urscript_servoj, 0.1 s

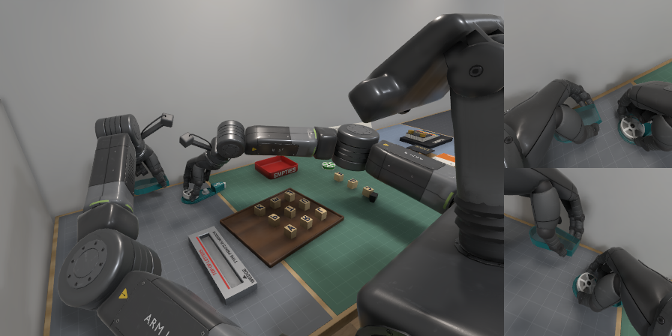R joints 114 7 -88 63 -113 61 -104, 721 76 22, 4 38 -92, 99 -10 0, 20, tips 15 23 124, 15 71 125, 6 44 64, -9 41 57, -21 40 52. L joints 106 20 -56 49 71 -72 20, 772 133 64, -5 -31 -95, -99 17 0, 35, tips 15 -22 124, 23 -71 125, 6 -74 125, -10 -43 56, -22 -41 51. Torso joints 101. Base. Camera 88 328 418, 72 -54 -44, -61 -79 -2
servoj([1.9834, 0.1212, -1.5399, 1.1059, -1.9672, 1.0623, -1.8108]) # right
rq_move(203) # right
set_thumb([0.015, 0.023, 0.124]) # right
set_index([0.015, 0.071, 0.125]) # right
set_middle([0.006, 0.044, 0.064]) # right
set_ring([-0.009, 0.041, 0.057]) # right
set_little([-0.021, 0.040, 0.052]) # right
servoj([1.8456, 0.3471, -0.9840, 0.8510, 1.2474, -1.2589, 0.3505]) # left
rq_move(162) # left
set_thumb([0.015, -0.022, 0.124]) # left
set_index([0.023, -0.071, 0.125]) # left
set_middle([0.006, -0.074, 0.125]) # left
set_ring([-0.010, -0.043, 0.056]) # left
set_little([-0.022, -0.041, 0.051]) # left
set_torso([0.101])
set_base([0.000, 0.000, 0.0000])

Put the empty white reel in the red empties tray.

servoj([1.9950, 0.1188, -1.5328, 1.0978, -1.9547, 1.0725, -1.8222]) # right
rq_move(241) # right
set_thumb([0.015, 0.034, 0.121]) # right
set_index([0.017, 0.059, 0.122]) # right
set_middle([0.006, 0.045, 0.063]) # right
set_ring([-0.010, 0.042, 0.056]) # right
rq_move(202) # left
set_thumb([0.018, -0.052, 0.114]) # left
set_index([0.022, -0.058, 0.122]) # left
set_middle([0.005, -0.058, 0.120]) # left
set_ring([-0.011, -0.044, 0.056]) # left
set_little([-0.021, -0.041, 0.051]) # left
set_base([0.000, 0.000, 0.0001])
